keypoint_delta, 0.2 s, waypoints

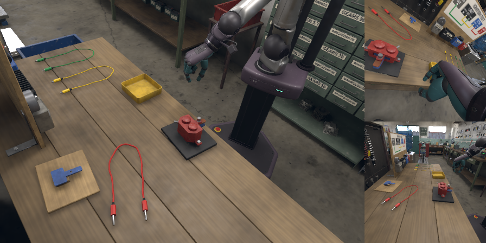R 101 600 836, 1 100 0, -95 1 -30, 11, tips 15 27 124, 15 64 125, 6 43 74, -10 40 66, -21 39 59. Base. Camera 741, 7 71 71, 100 -9 0

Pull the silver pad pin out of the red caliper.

R505500460496501493502501506t500501500i500502500m500500501r500499500l500500500
